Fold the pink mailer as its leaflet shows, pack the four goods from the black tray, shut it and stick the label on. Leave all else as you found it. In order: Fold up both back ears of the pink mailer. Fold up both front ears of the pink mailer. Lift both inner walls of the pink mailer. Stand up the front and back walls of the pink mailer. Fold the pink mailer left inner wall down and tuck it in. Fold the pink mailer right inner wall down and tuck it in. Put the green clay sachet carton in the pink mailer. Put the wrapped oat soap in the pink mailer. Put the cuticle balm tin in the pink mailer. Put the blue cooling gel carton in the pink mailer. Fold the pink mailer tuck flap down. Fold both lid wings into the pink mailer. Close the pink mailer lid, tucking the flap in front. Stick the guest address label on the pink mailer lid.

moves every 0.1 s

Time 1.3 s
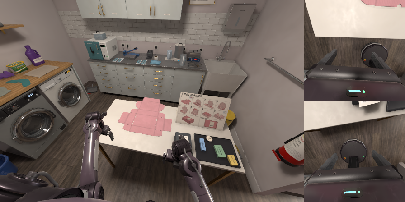C542 R532674303500600500597500475110e557631217 L418677347500600500597500475110e444630261 E515542

R501499499 L501499499
E492510
E473532
E453557
E443568
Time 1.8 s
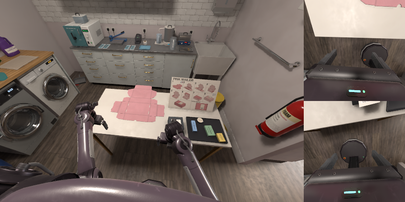C551 R523671308500600500599500487110e558628226 L403674338500600500599500487110e440627255 E508551

E453557
hold
hold
hold
hold
hold
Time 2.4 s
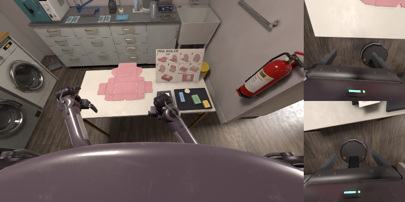C560 R512668313500600500600500500110e558625235 L390671326500600500600500500110e438624249 E500560

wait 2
L501498499
L500496502501501502500
L499491507503502504500
L498486513505503506500
L498480519506504508500
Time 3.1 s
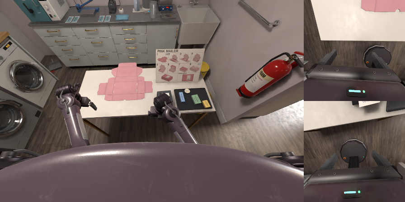C560 R512668313500600500600500500110e558625235 L389667331493600505600507497110e436624249 E500560

R501500499 L499474524508506510500
L502469529510508511500
L507465532512510512500
L515462535513511514500
L523460536515513514500
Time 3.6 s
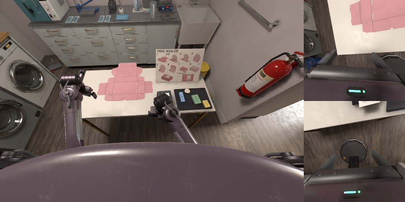C560 R512668313500600500600500500110e558625235 L393649349473592529593533483110e428622248 E500560

L532458535516516513500
L544459532517518512500
L555461528517520511500e478493497
L566462524518523510500e478492499
L577463520520526508500e476489502
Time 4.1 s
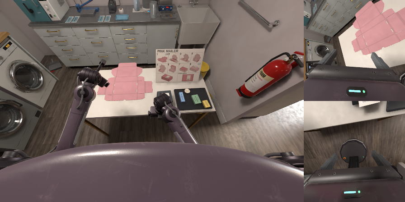C560 R512668313500600500600500500110e558625235 L418629365472572563575557468110e415618246 E500560

L587462516521529506500e473486507
L597461512522534504500e472481516
L601463506520539502500e471476524
L595472496515541500500e471470529
L579486484508540499500e471466528
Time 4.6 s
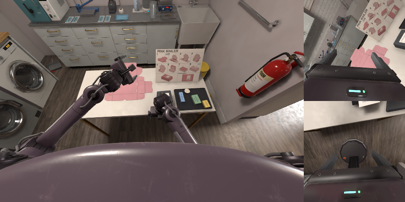C560 R512668313500600500600500500110e558625235 L474610368527541587540577451110e398606256 E500560

L557502475500536500500e473463525
L535515468492532501500e475462521
L515523463485527503500e478462517
L498527460480521504500e480463512
L484527459477516505500e483464508
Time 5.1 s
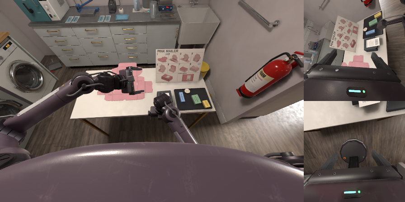C560 R512668313500600500600500500110e558625235 L486619351561556555508565425110e385586266 E500560

L473525460475511506500e485467504
L466521462475506506500e487470501
L463515464475502506500e490476499
L463510467477499506500e492479498
L466505471480498506500e493481497
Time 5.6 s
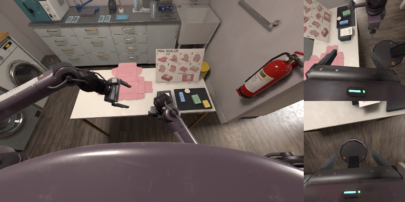C560 R513668313500600500600500500110e558625235 L466631329558580515496521402110e377570264 E500560

L472501475482497505500e495486497
L478499480485496504500e497489499
L484499485490497503500
L490499491494498502500
L496499495
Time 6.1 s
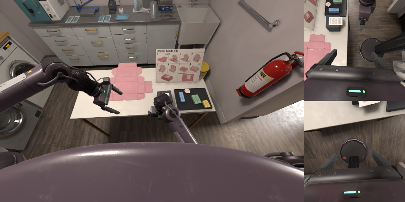C560 R513668313500600500600500500110e558625235 L457631321553585501500501400110e375564262 E500560

L500499499499500500500
hold
hold
hold
L501499498
hold
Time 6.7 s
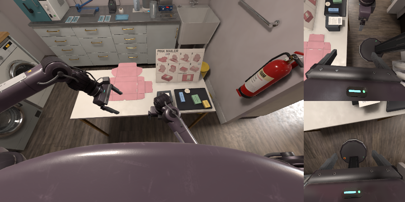C560 R513668313500600500600500500110e558625235 L456631321553585500500500400110e375564262 E500560

R501499502502499500500
R501496510506497500500
R502493521510494500500
R502489531514491499500
R500485538519488499500
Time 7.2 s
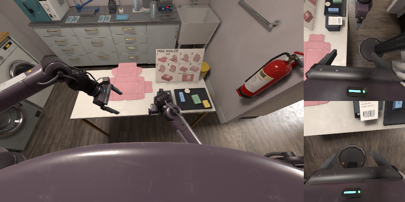C560 R513665322501599514600498509110e563625240 L457631321553585500500500400110e375564262 E500560

R498479544523485500500
R495473546524482500500
R491468545525478499500e530489531
R488466541526475500500e536484534
R486466533524472500500e538479532
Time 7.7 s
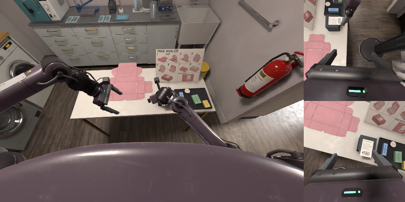C560 R508650347488582555589485542110e579620254 L456631321553585500500500400110e375564262 E500560

R486467523521469499500e538475530
R489471512517468498500e539470529
R495478500512468497500e539465525
R503486491507468496500e538461521
R513492483502470496500e536459516
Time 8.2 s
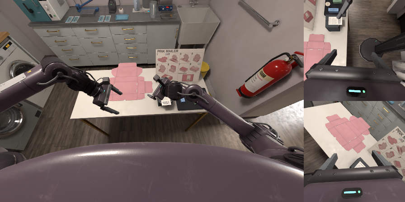C560 R504637352455567559550465579110e601602269 L456631321553585500500500400110e375564262 E500560

R523497476497473495500e534458511
R533499472493477494500e531457506
R539499469490481494500e527459501
R542498467488485494500e523462497
R544496468486488495500e520466494
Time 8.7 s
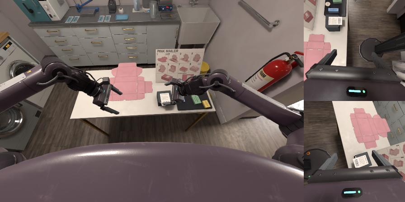C560 R521636337444578528511474596110e617579270 L456631320553585500500500400110e374564261 E500560

R542494469486492496500e516470492
R537493471487495497500e513475491
R531492475488496498500e510479492
R525492479490498498500
R518493484493499499500
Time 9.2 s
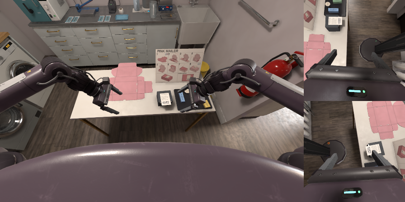C560 R540632323447584504501496600110e625565264 L456631321553585500500500400110e374564262 E500560

R511496489495499499500
R505498495
hold
hold
hold
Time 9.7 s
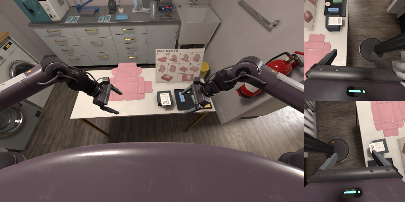C560 R543631321447585500500500600110e626564263 L456631321553585500500500400110e374564262 E500560

hold
hold
R500499498
R500499497
hold
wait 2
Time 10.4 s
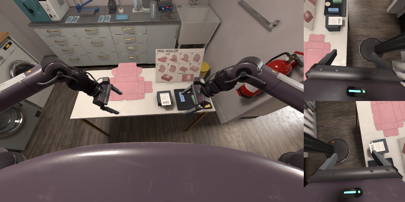C560 R543631321447585500500500600110e626564263 L456631321553585500500500400110e374564262 E500560

B502501500
B506504501
B513509501
B520513501
B526517502
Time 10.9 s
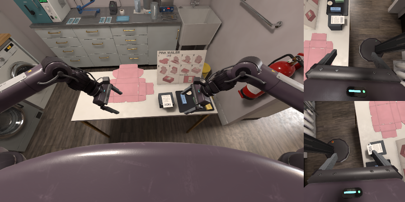C560 R543631322447585500500500600110e624565265 L456631322553585500500500400110e373564264 E500560

B531520503
B536523503
B540526503
B544528503
B546530504
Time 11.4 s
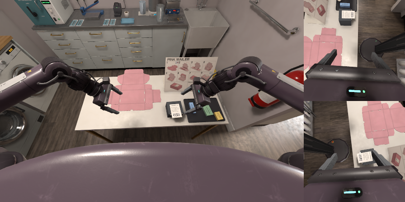C560 R543631321447585500500500600110e627564261 L456631321553585500500500400110e376564260 E500560

B548532504
B549533504
B550532504
B550532504
B548531504
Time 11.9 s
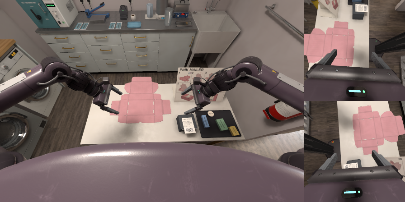C560 R543631321447585500500500600110e626564263 L456631321553585500500500400110e375564262 E500560

B546530503
B543528503
B539525503
B534522503
B530519503
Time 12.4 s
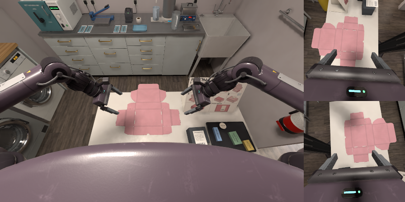C560 R543631320447585499500500600110e628564260 L456631320553585500500500400110e376564259 E500560

B524516502
B518512501
B512508501
B506504501
hold
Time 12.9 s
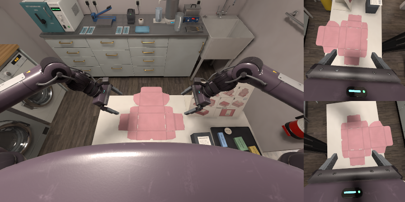C560 R543631320447585499500500600110e627564261 L456631320553585500500500400110e375564260 E500560

hold
hold
hold
hold
hold
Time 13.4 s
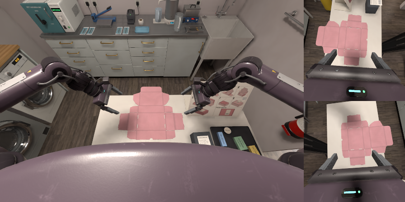C560 R543631321447585500500500600110e626564263 L456631321553585500500500400110e374564262 E500560

hold
hold
hold
R501506507500500500473 L498506506500500500472
R502514516500500499460 L496514516500500501460
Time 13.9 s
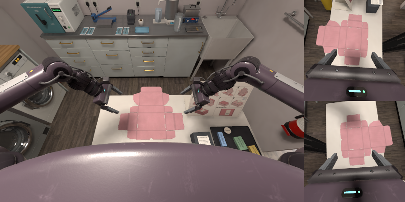C560 R543633324447585500500500600110e625565265 L455633323553585500500500400110e375565263 E500560

R502525524500500497460 L495525524500500503460
R502533529500499496460 L494533528500500505460
R503539527501499494500 L494540526501500507500
R503543523501499491460 L494543522501501509460
R503546517501499489460 L495546516501501512460
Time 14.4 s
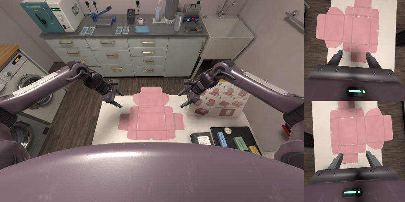C560 R545651336456590498498501600074e616574276 L453651335544590499499500400075e383573274 E500560

R503547514501499487460 L495547514501501513460
R503549511501499486460 L496548511501501514460
R503549510502499485500 L497549509501501515500
R504550508501499485500 L497550508501501515500
R503549507501499485500e463514522 L497549508501501515500e536515522
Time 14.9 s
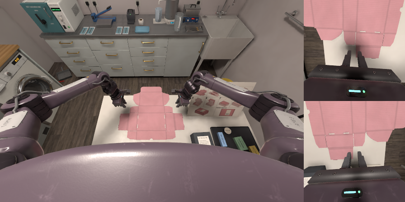C560 R547682343483599498495501600020e600583288 L450682343516599499497499400020e398583286 E500560

R503548507501498485500 L497547507501501515500e539514521
R503545507501498486500 L497544507501501514500
R502539505501499488500 L498539505501502512500
R502532504501500490500 L498532504501501510500
R501525502501499492500 L498524502501500508500
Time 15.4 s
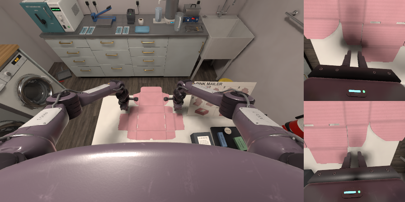C560 R548704347506600499493501600020e578591295 L449704346493600500494499400020e419591294 E500560

R501518501501499494500 L499518501501501505500
R501513500 L500513500
R500509499 L500509499500500501500
R500506499501500500496 L500507498500500501496
R500505499 L501505498
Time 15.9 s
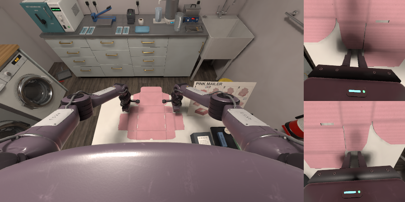C560 R548711348510599500492501600020e569595296 L449711347489599500493499400020e429595295 E500560

L500502498
hold
R500502497
hold
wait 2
R497501497 L504501497
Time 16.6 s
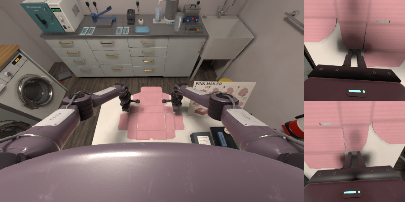C560 R548711349510599501492500600016e568595296 L449711348489599501494500400016e430595296 E500560

R493500498 L508500497
R490500498 L511500497
R490500498 L510500497501500499500
R493499498505499501500 L508499498506500499500
R493498498511498501500 L507498498510501498500
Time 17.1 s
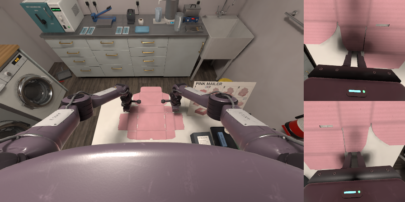C560 R547710349512599504492497600016e569595295 L450710348487599504494503400016e428595294 E500560

R493497497514498502500 L507497498513502498500
R493497497513499502500 L508496498513501498500
R492496496508506503500 L508496497509494497500
R492496496503512505500 L508496497504488495500
R492495498496509504500 L508495498496491496500
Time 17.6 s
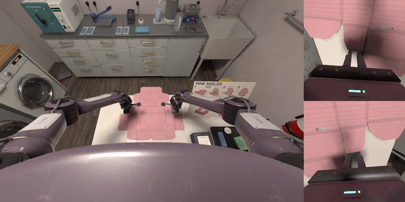C560 R547709348512597520498480598016e582595291 L450709347487597520500521402016e416595290 E500560

R491493499490504503500 L509493499489496497500
R490491500487502502500 L510492500487498498500
R490491499487500502500 L510491500488499498500
R488488498491497503500 L512487499492503496500
R485484498496494505500 L515483498496507495500
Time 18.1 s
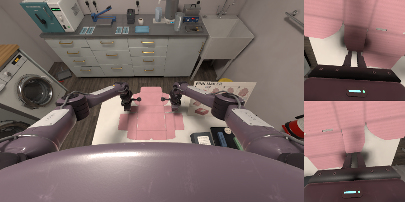C560 R546706348512599501504498600016e572594295 L451706347487599501507502400016e425594294 E500560

R482481498499495507500 L518481498499505493500
R479481498500498509500 L521482498500502491500
R475485497500500512500 L525484498500500488500
R474487498500500514500 L526486499500500487500
R472490499500500514500e504498499 L528490499500500486500
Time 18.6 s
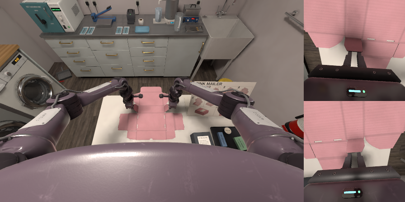C560 R535696348495600500499500600016e579592295 L462696347505600500501500400016e419591294 E500560

R470494498500500514500 L530495499500500486500
R468502498500500515500 L532502499500500485500
R468510498500500515500 L533509498500500485500
R471516498500500510500 L529516499500500490500
R475520498500500505500 L525521499501500495500
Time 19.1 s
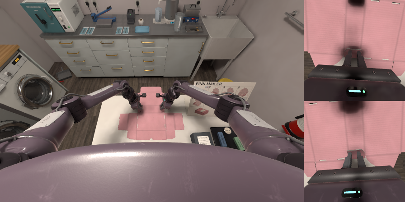C560 R518700348470596500499500600016e574595294 L479700347529596500501500400016e424596293 E500560

R483521499 L517521499
R491518499 L509518499
R496512498 L504513498500500500500
R499506498 L501506498
R502495498 L498495498
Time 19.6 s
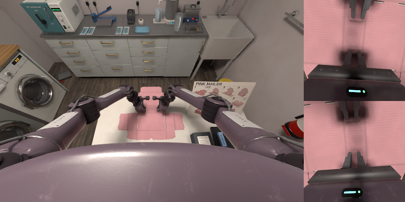C560 R513708348469595500499500600016e563598295 L484708348531595501501500400016e435599293 E500560

R506486498 L495486498
R514476500 L486477499e473490502
R522473499500500498500 L478473498500500502500
R528477498500500493500 L472476497500500507500
R531481497500500488500 L469481498500500512500
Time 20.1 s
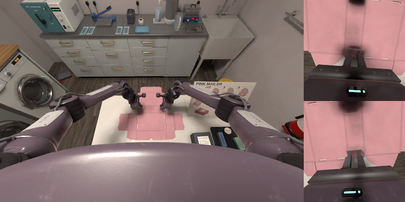C560 R522697347474596500499500600016e577594293 L475697347526597501501500400016e420594292 E500560

R526481499500500487500 L474482498500500513500
R520480497500500488500 L480480497500500512500
R522486484500500491500 L478486484499500509500
R528494469500500493500 L474493469499500506500
R527501457500500495500e531498484 L475501457500500505500
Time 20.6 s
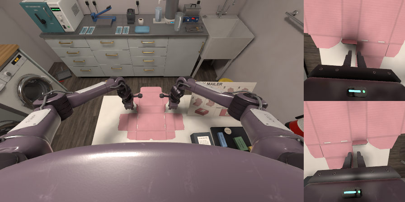C560 R534690343492600500499500600016e588590291 L463690342508600500501500400016e410589290 E500560

R522505452500500496500 L479506451500500505500
R518510450500500496500 L483510449500500505500
R515513450500500496500 L486512450500500504500
R513514450499500496500 L487513451500500503500
R513514451499500496500 L487514451499500503500
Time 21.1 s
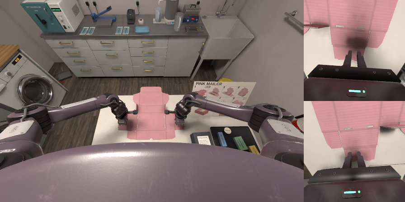C560 R546695314501600500499500600016e602591280 L452695314499600501501501400016e396591278 E500560

R512515455500500496500 L489515455500499504500e490502486
R510517462501502496500 L491518461500498504500
R506520474500504496500 L495520474500497504500
R503522487500505496500 L497522486500496504500
R501519495 L499519495500496503500
